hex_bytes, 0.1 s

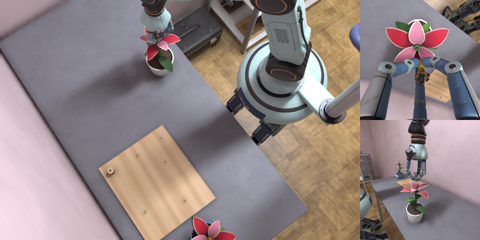R -81 1092 624, -1 100 -1, 59 0 -81, 7, tips 0 -10 145, 11 6 145, -10 6 145. Base. Camera 2160, 0 96 29, 100 0 0

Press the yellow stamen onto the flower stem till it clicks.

8127DA7FD800800800FFF800800800800800800800800800800800800
